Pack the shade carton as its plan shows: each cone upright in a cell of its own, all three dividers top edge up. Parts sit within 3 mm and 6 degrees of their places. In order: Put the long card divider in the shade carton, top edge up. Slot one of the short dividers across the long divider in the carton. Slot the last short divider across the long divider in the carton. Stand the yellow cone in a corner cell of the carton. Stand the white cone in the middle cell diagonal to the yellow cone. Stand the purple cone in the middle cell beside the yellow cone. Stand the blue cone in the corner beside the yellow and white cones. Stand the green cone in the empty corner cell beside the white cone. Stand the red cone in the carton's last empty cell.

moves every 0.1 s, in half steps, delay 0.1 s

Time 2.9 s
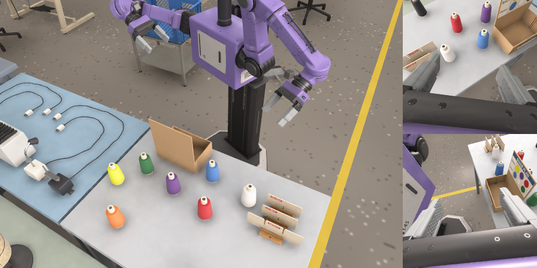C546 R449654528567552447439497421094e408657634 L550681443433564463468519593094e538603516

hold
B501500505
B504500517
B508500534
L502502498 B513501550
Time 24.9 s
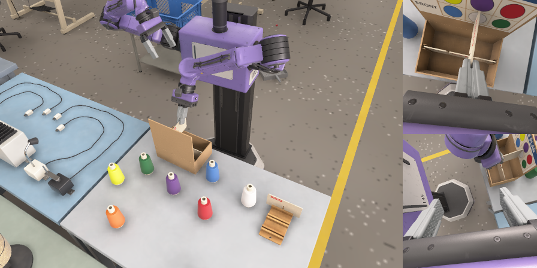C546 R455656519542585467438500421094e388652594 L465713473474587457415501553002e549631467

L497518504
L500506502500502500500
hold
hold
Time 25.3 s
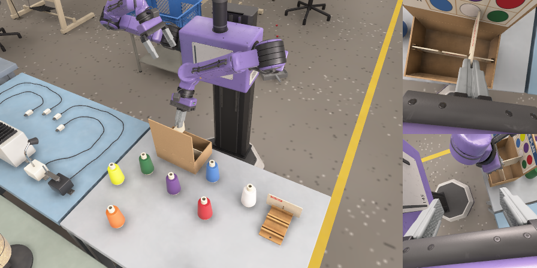C546 R455656519542585467438500421094e388652594 L464717473473587458416500554002e548633466

hold
L500508500
L500518498
L498530498
L498534498e484510499
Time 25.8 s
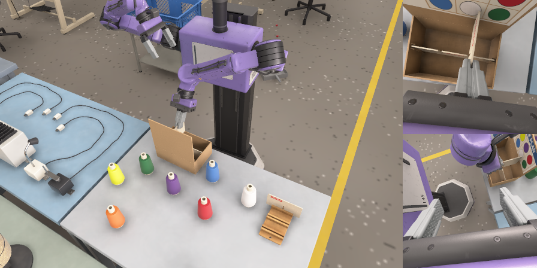C546 R455656519542585467438500421094e388652594 L464719473473587458416500554002e547634466

L500538500
L502538500
L502538502
L500538500
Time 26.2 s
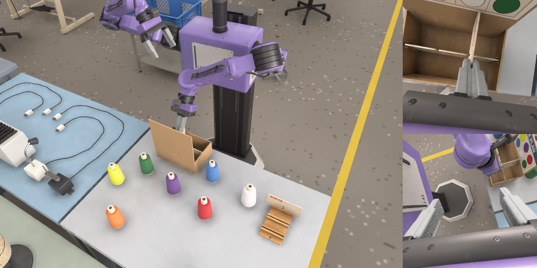C546 R455656519542585467438500421094e388652594 L464725473473587458416500554002e544636465

L500538500
L500538500
L500538500
L500536500
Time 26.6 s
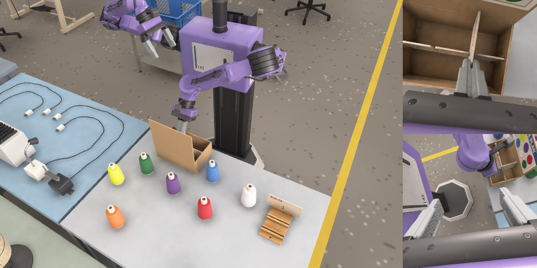C546 R455656519542585467438500421094e388652594 L464732473473587458416500554002e542639464

L500530500
L500524500
hold
hold
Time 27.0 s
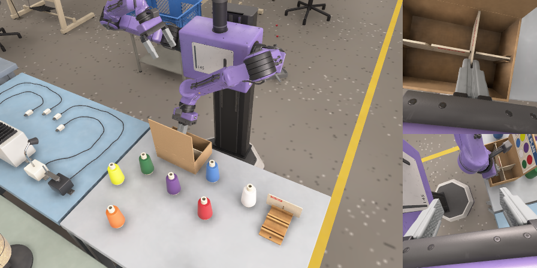C546 R455656519542585467438500421094e388652594 L464736473473587458416500554002e540641464

hold
L502502500500500500528
hold
hold
hold
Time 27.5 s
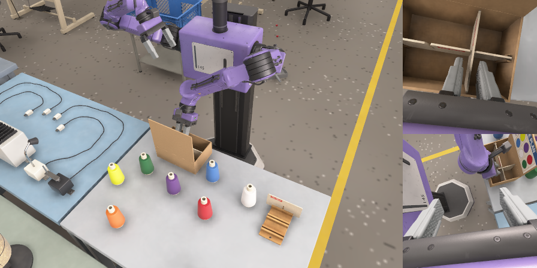C546 R455656519542585467438500421094e388652594 L464737473473587458416500554030e540641463

L500496500
L500484500
L500468500
L500444498500496500500
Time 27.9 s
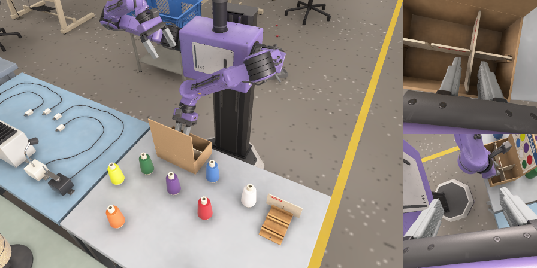C546 R455656519542585467438500421094e388652594 L464735473473587458416500554030e541640464

L505426495500492500500
L522416480500484500500
L546420462500474500506
L574432439500462500500
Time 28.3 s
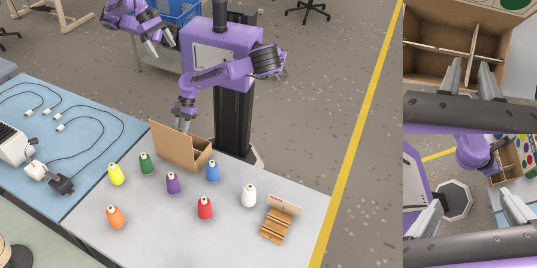C546 R455656519542585467438500421094e388652594 L466724471475587457413500549032e548634465

L595446424500456500500e590470507
L607462416500452498500
L609470415500450498500
L611480417502448498500
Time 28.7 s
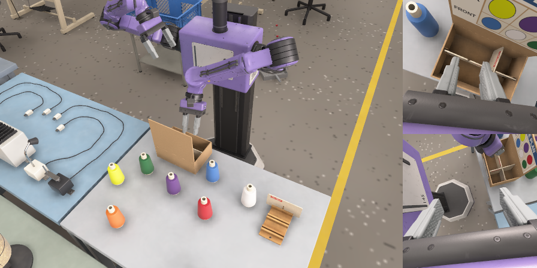C546 R455656519542585467438500421094e388652594 L481714459486587452404500527036e563630466

L609486419500448500500
L608492422500448500500
L608494424500448498500
L606496424500448498500
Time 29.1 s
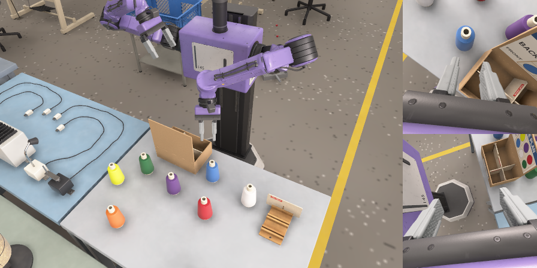C546 R455656519542585467438500421094e388652594 L496712447499587451400499501036e574631466

L606498424500448498500
L604500424500448498500
L604504424500448500500
L604506422500448500500
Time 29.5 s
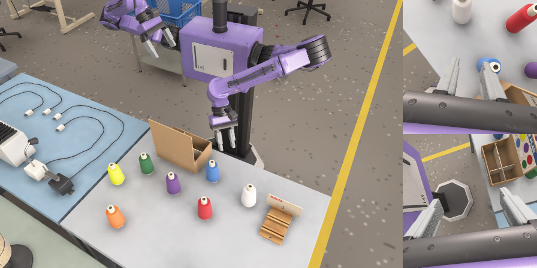C546 R455656519542585467438500421094e388652594 L514711435513588454404500472036e585633468

L604510420498448500500
L603516415498448498500
L600522411500448498500
L595532404500450498500
